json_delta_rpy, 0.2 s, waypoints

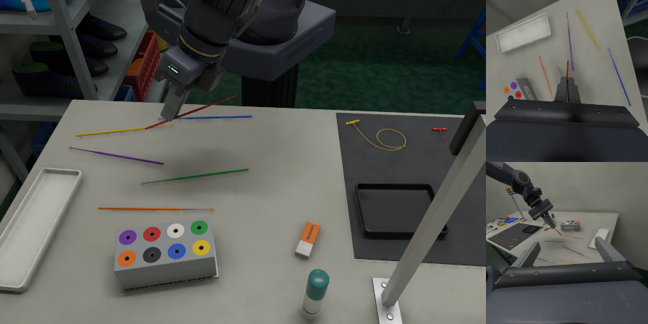R 435 -21 218, 35 92 -18, 93 -37 -8, 110. L 460 273 134, 32 -31 -90, -93 -28 -23, 3. Camera 759 690 547, -51 -45 -73, -65 76 -1

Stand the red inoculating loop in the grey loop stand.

{"right": {"position": {"x": -0.2, "y": 0.0, "z": 0.0}, "rotation": {"roll": 0.0, "pitch": -0.1, "yaw": 0.0}}, "left": {"position": {"x": 20.8, "y": 14.3, "z": 13.1}, "rotation": {"roll": 8.1, "pitch": 1.3, "yaw": -4.4}, "grip": 0.04}}
